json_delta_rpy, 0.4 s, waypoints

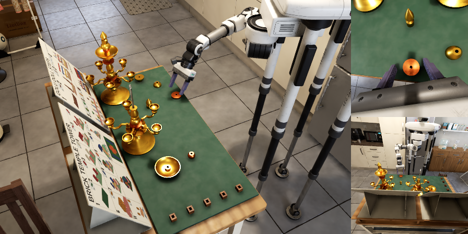R 590 -66 63, 40 36 -84, 66 -75 0, 70. Base. Camera 577 1128 1058, 1 -71 -71, -100 -1 -1

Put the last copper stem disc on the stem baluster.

{"arm": {"position": {"x": 0.4, "y": 0.1, "z": -29.1}}, "base": {"forward": -0.1, "left": 0.2, "turn_left": 0.0}}
